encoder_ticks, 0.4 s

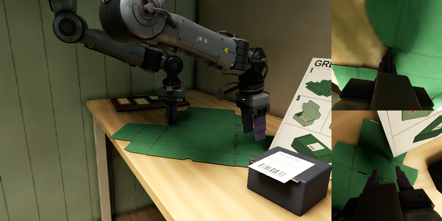R joints 9 3 -12 70 -4 -69 27, 502 -199 56, 17 -3 -98, -20 -98 -1, 50. L joints 0 -2 -20 74 7 -75 62, 390 112 21, 0 0 -100, 74 -67 -1, 7. Torso joints 631. Base. Camera -31 -716 322, 41 87 -28, 90 -43 0
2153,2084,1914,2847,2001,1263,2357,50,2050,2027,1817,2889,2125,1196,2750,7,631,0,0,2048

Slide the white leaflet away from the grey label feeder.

2177,2100,1956,2777,1979,1305,2337,50,2050,2027,1817,2889,2125,1195,2750,0,631,0,0,2048
